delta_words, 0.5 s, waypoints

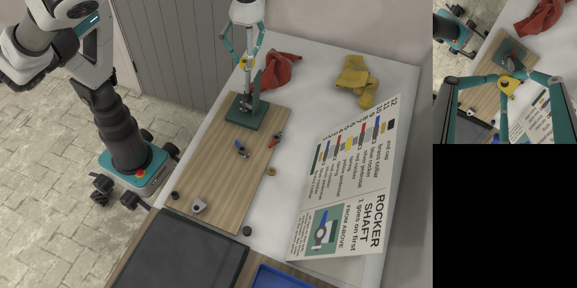R 47 664 723, 0 100 0, 94 0 -35, 34, tips 0 -20 197, 23 11 199, -22 10 199. Camera 937, -4 83 56, 100 5 0

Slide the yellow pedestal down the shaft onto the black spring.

R right 14 up 4 away 24 cw 3 close 15t500506499i483494495m517495495
